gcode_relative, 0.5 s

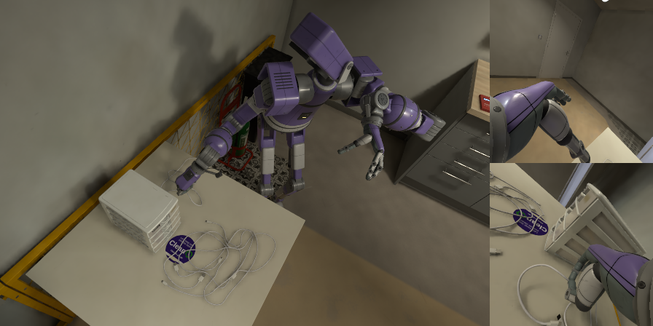R 219 -583 67, -12 -13 -98, 47 -88 6, 0, tips 18 39 107, 19 51 109, 6 44 65, -10 42 57. L 467 -56 499, 34 -75 -57, -92 -40 -1, 96, tips 15 12 123, 21 -106 124, 4 -106 125, -13 -107 122. Camera 902 -626 1231, -54 24 -80, 25 96 12

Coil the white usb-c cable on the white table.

T1 G91 G1 X5.8 Y-1.8 Z-40.7 A0.8 B-1.1 C19.5 S0.0
